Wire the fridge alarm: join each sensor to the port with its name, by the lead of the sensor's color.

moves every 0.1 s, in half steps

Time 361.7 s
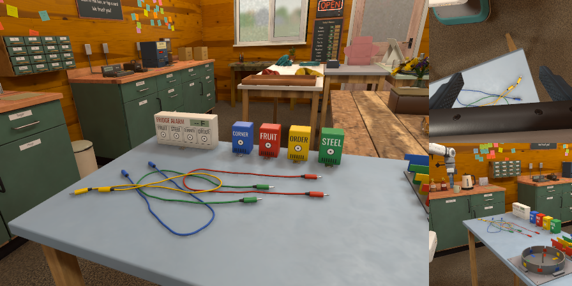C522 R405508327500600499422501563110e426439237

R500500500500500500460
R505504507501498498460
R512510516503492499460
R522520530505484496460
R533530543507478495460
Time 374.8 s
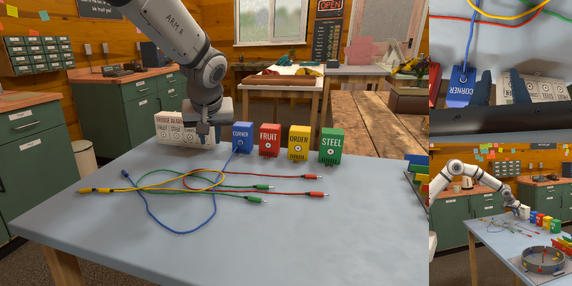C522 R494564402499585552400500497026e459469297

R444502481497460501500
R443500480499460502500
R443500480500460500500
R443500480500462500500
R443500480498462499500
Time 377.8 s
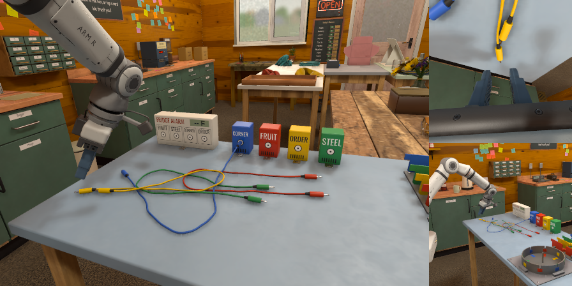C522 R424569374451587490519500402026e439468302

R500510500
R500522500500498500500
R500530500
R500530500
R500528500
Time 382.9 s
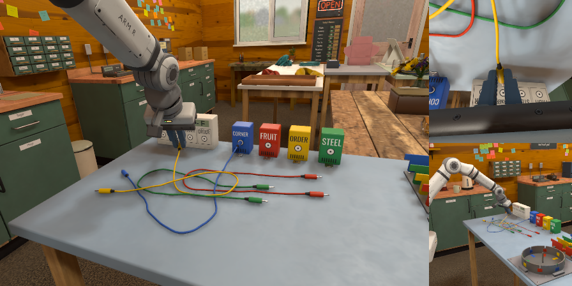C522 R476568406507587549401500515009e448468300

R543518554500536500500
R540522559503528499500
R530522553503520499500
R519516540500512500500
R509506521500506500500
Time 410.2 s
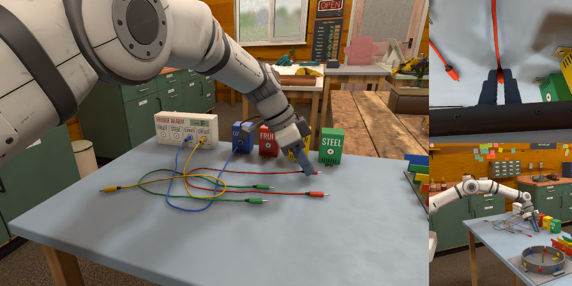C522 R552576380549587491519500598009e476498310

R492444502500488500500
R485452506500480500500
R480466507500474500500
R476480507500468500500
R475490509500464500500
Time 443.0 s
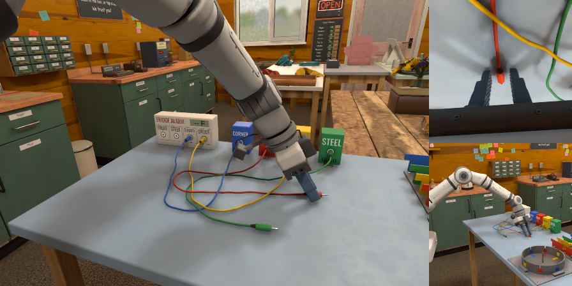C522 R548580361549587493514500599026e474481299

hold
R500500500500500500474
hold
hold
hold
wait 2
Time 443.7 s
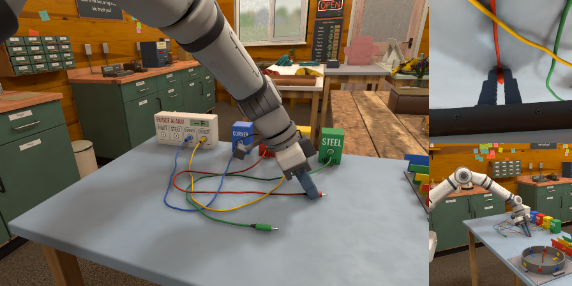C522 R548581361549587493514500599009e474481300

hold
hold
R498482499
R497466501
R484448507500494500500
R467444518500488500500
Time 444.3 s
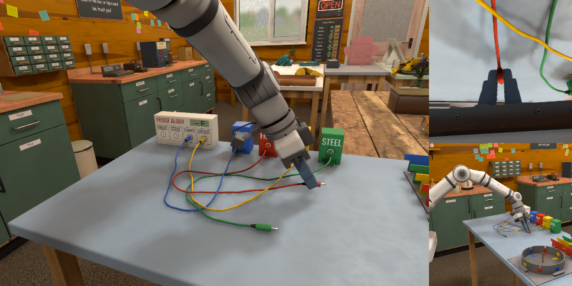C522 R547575362549587494513500599009e472478298

R439450535500480500500
R418464548500472500500
R404482559500466500500
R398492560500464500500
R397498562500464500500
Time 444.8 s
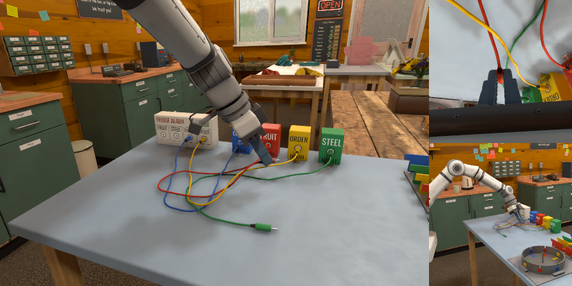C522 R524567376550587508484500599009e460470298

R397500562500464500500
R398500560500464500500
R398500560500464500500
R395500561500464500500
R395500561502464501500
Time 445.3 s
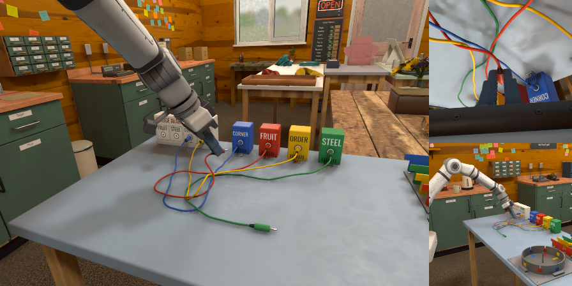C522 R497567391545586523454501589009e449469300

R395500561502464501500
R396500559500464500500
R395500561500464500500
R395500561500464500500
R397500562502464501500
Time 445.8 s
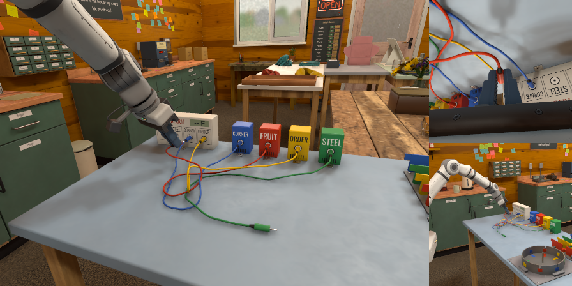C522 R470567407535586536428501569009e439470304

R398502565502464501500
R406506571500462500500
R420512579500462500500
R450520582502468501500
R480522578502474501500
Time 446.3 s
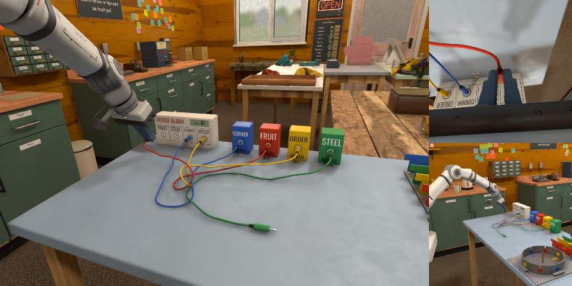C522 R450570426523586545410500544009e432479313

R503522561500482500500
R511516543500488500500
R509508521
hold
hold
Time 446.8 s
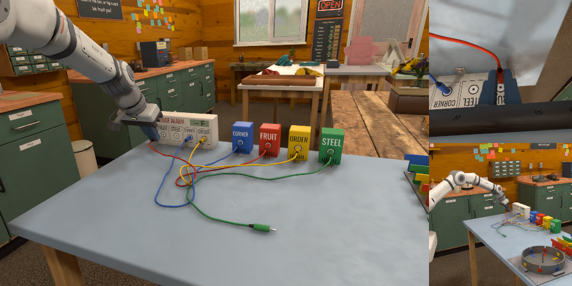C522 R452573434519586547407500538009e434489319

hold
R504500505
R509500512
R510500515
R507500513
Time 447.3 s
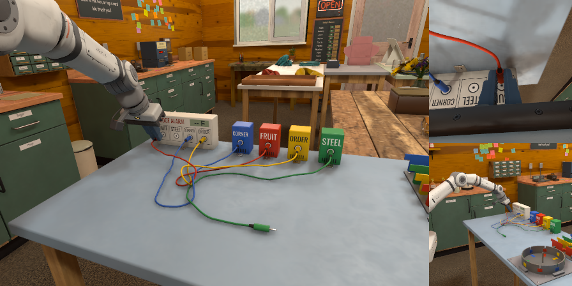C522 R453573436519586547407500538009e435491320

R505496512
R507498513
R507500516
R508498518503500499500
R508498518505500498500
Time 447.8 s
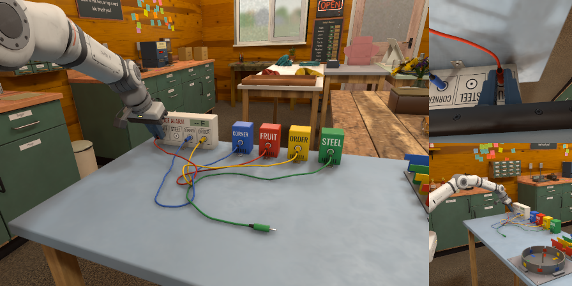C522 R455573439519586546407500538009e435496322

R509496521
R510496524505500498500
R511496529508500498500
R513496530
hold
hold
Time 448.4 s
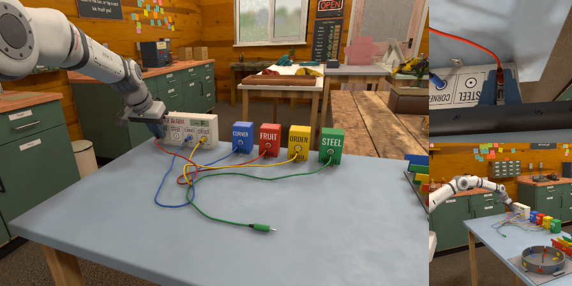C522 R455573439519587546407500538009e436498324

R506498515505500498500
R500500500502500501500
R499500497500500500500
hold
R499500497
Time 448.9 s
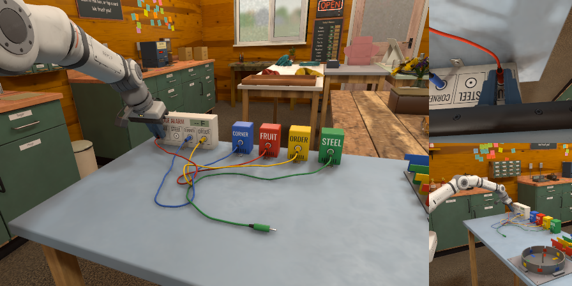C522 R455573439519587546407500538009e436497323

hold
R499500497500500500517
hold
hold
hold
hold
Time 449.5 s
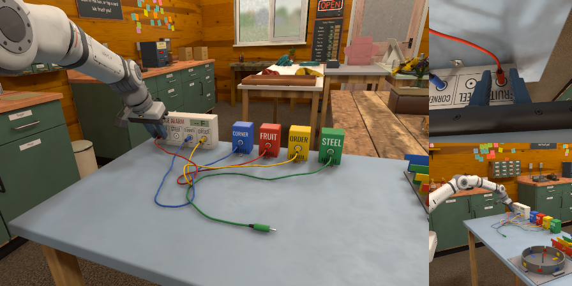C522 R455573439519587546407500537026e436496323

hold
R499496497
R495488488
R492476477500502500500
R496464457500506500500
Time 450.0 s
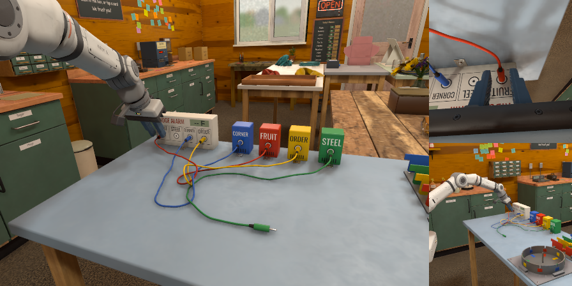C522 R454570436519587546408500538026e435493321

R508460436500514500500
R529466418500526500500
R546480409500534500500
R558494408499538502500
R561498410499540502500
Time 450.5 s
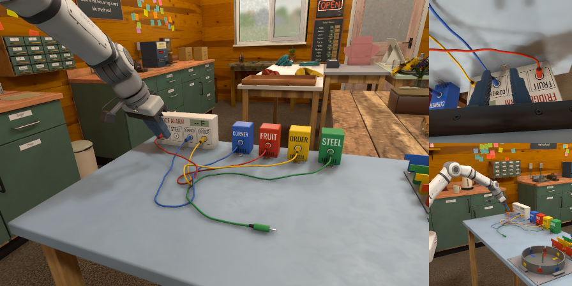C522 R464564415530587540421500561026e436474308

R562500413500540500500
R561502415498540499500
R561502415498540499500
R561500415500540500500
R562500413500540500500
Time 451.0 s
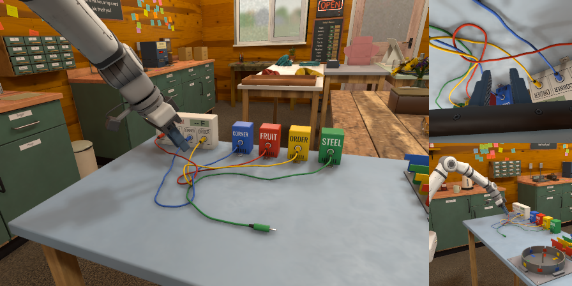C522 R480564393542587527447499585026e439465299

R560500412500540500500
R558502411498540499500
R557500413500540500500
R560500412499540502500
R560502412499540502500
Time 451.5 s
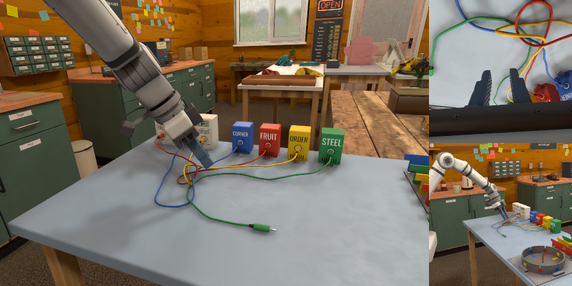C522 R495565370548587510480500598026e444460291

R557502413498540499500
R556504412498540499500
R557508413500540500500
R557510413500540500500
R551512421500536500500
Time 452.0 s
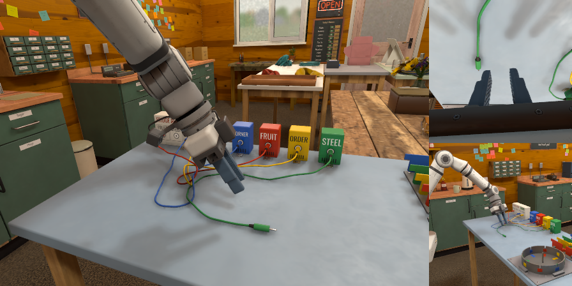C522 R510566348549587493515500599026e450457285

R543514430498532499500
R534514448498524499500
R523510462500516500500
R513504480500508500500
R504500493
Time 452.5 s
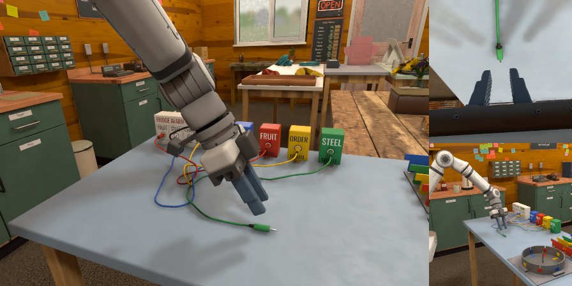C522 R517569337547587485531500595026e455457283

hold
hold
R500510500
R499522502
R499532502500502500500
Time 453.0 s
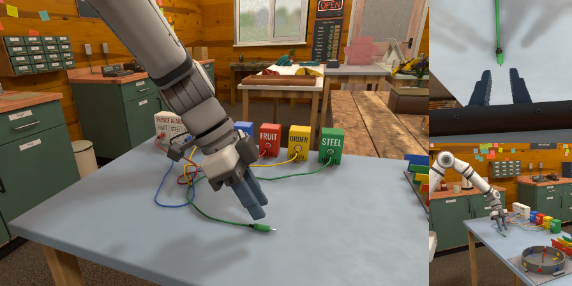C522 R517572338547587485531500595026e455458285

R499532502
R500530500
R500526500
R498522499
R500520500
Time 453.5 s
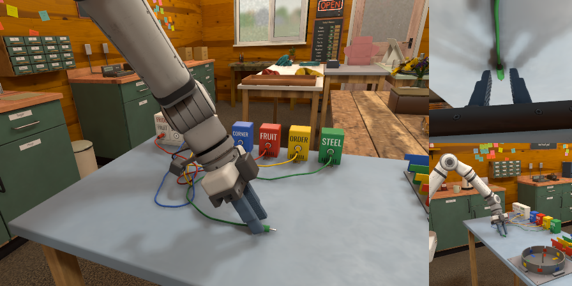C522 R516579338547587484532500595026e457462288

R500512500
hold
hold
R500500500500500500474
R500500500
hold
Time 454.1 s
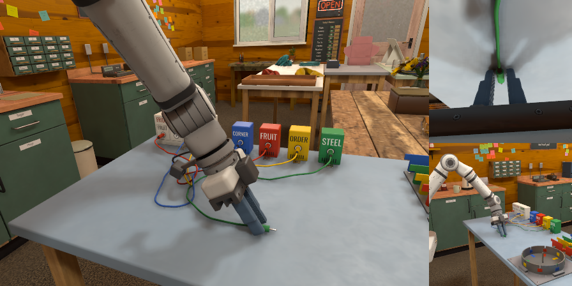C522 R516580338547587484532500595013e458462289

hold
hold
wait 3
R500482500
R499464502500498500500
R490446513500492500500
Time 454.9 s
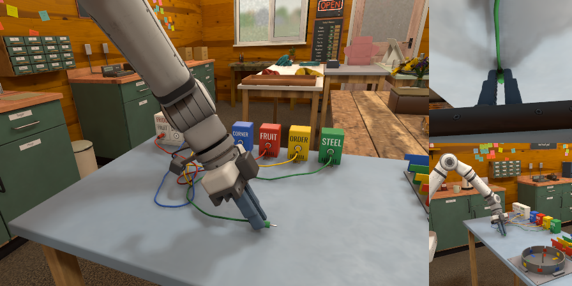C522 R517577338547587485531500595010e457461287

R477442529500486500500
R464452549500476500500
R453468563500468500500
R447484576500462500500
R444494581500460500500
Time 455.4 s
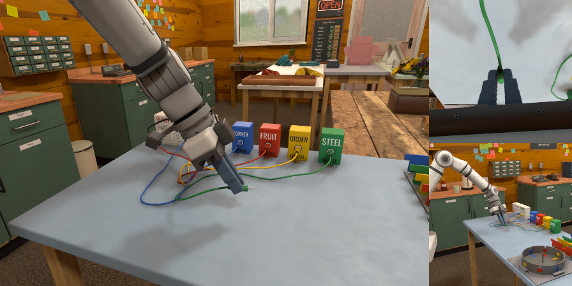C522 R507567351550587496509500600010e450457286

R444500581500458500500
R442500580500458500500
R440500579500458500500
R440500579502460501500
R442502580502460501500
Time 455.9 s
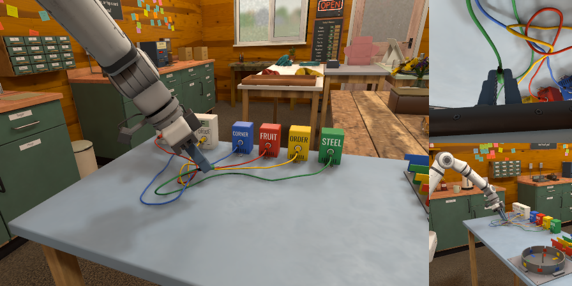C522 R492567371548587514472500596010e444460291

R442498580500458500500
R440500579500458500500
R438500578502458501500
R440500579502460501500
R440500579500460500500
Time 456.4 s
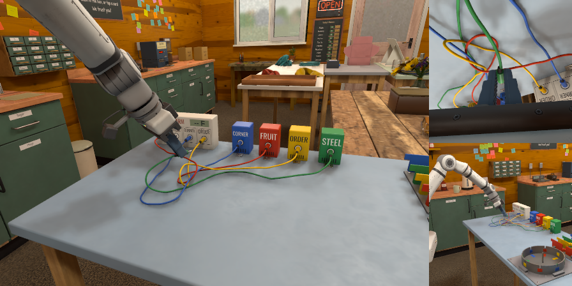C522 R476567392539587530439500579010e439464297

R440502579500458500500
R441502582502458501500
R450504586503458499500
R459510591501460498500
R476518592500464500500
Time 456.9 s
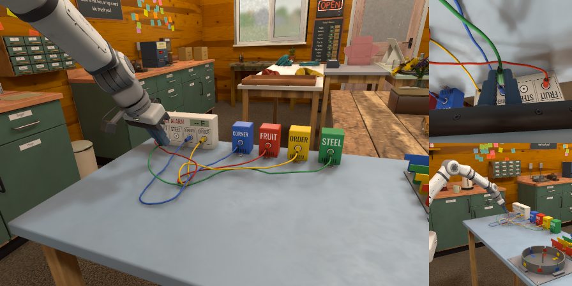C522 R462568414527587542415500552010e437473307

R495524587500470500500
R511522568502480501500
R513516546502488501500
R509506521
R503504506
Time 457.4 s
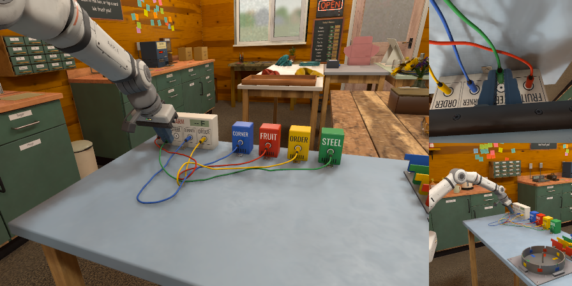C522 R463573429518587546407500538010e440486316

hold
hold
R503498506
R507498513
R508500514
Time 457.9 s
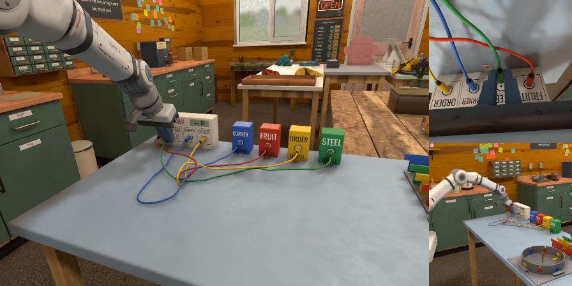C522 R464573430519587546407500538010e440487317

R508500514
R507498513
R506498515501500498500
R506500515
R507498516504500497500
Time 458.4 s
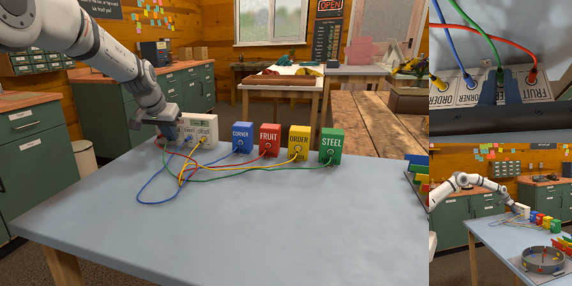C522 R465573434519587546407500538010e441491319

R508498518505500498500
R510498524
R511496525505500498500
R511496529508500498500
R513496530
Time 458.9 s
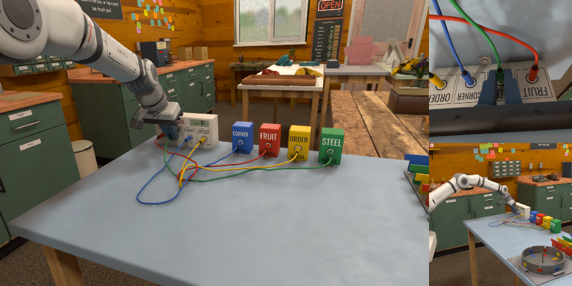C522 R466573435519587546407500538010e441494321

hold
hold
R506498515505500498500
R500500500502500501500
R499500497
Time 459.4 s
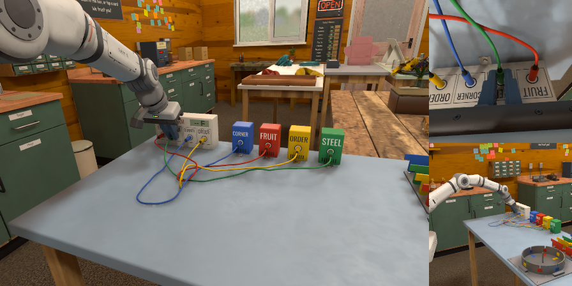C522 R466573435519587545407500537010e441493320

R499500497500500500500
hold
hold
R499500497500500500516
hold
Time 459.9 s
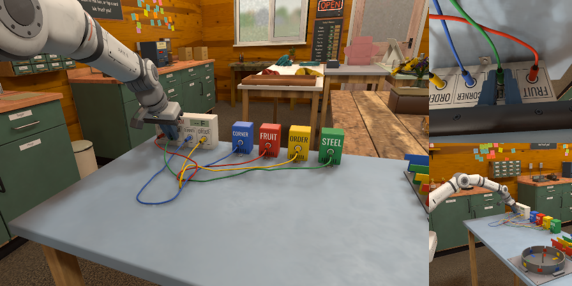C522 R466573435519587546407500537012e441493320

hold
hold
R499496497
R496486491
R491474479
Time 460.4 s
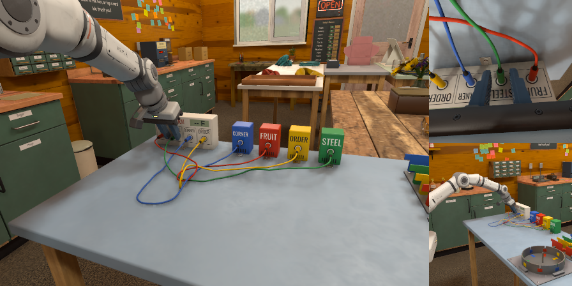C522 R466572434519587546407500537026e441491319

R484456463
R477444446
R471436429
R466438417
R465446419
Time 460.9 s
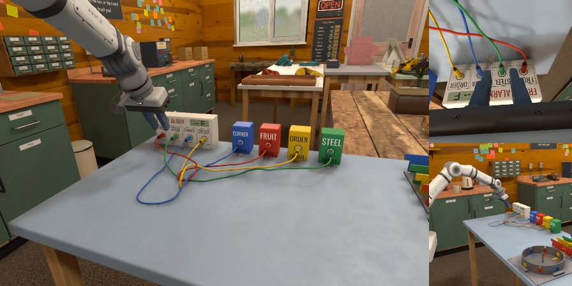C522 R460559419519587546407500537026e437472306

R470456426
R478468444
R485478462
R490488481
R497496494
